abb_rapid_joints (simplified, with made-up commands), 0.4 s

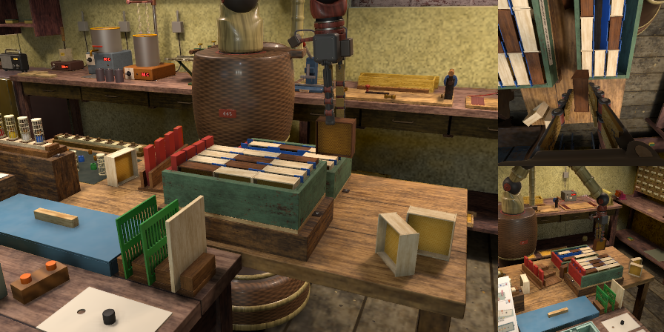R joints -33 33 25 76 6 44 -53, 588 388 963, -2 8 -100, -99 14 3, 31. Torso joints 297. Base. Camera 1604 481 1211, -90 -26 -35, -27 96 -2
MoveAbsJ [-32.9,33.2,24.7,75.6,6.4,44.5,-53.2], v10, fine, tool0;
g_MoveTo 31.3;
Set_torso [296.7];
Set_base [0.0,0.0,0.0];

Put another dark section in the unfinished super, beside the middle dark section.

MoveAbsJ [-27.3,23.9,29.6,87.3,9.4,40.7,-61.0], v300, fine, tool0;
g_MoveTo 28.4;
